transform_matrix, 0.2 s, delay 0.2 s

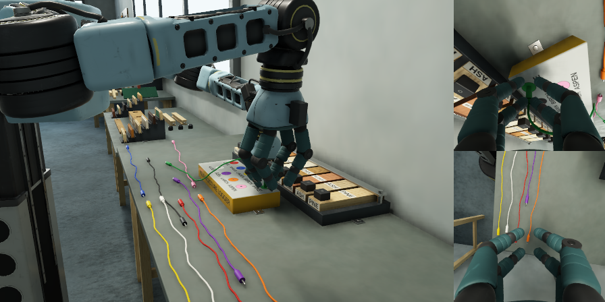R 443 -363 227, -4 8 -100, 91 42 0, 14, tips 19 -15 131, 19 15 131, -19 15 131, -19 -15 131. L 510 32 77, 8 31 -95, -96 27 0, 13, tips 19 15 131, 19 -15 131, -19 -9 130, -19 9 130. Base. Camera 323 -903 419, 9 96 -27, 100 -10 -2
right matrix: -0.420 0.907 -0.040 0.443 0.903 0.422 0.083 -0.363 0.092 -0.001 -0.996 0.227; gripper: 0.014; thumb: 0.019 -0.015 0.131; index: 0.019 0.015 0.131; middle: -0.019 0.015 0.131; ring: -0.019 -0.015 0.131
left matrix: -0.255 -0.963 0.084 0.510 -0.913 0.269 0.307 0.032 -0.318 0.002 -0.948 0.077; gripper: 0.013; thumb: 0.019 0.015 0.131; index: 0.019 -0.015 0.131; middle: -0.019 -0.009 0.130; ring: -0.019 0.009 0.130
base: 0.000 0.000 0.000

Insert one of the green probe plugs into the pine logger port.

right matrix: -0.420 0.907 -0.039 0.442 0.903 0.422 0.082 -0.363 0.091 -0.001 -0.996 0.227; thumb: 0.019 -0.015 0.132; ring: -0.019 -0.016 0.131
left matrix: -0.255 -0.963 0.084 0.509 -0.915 0.269 0.301 0.033 -0.313 0.000 -0.950 0.081; thumb: 0.019 0.015 0.132; middle: -0.020 0.001 0.126; ring: -0.020 -0.001 0.126
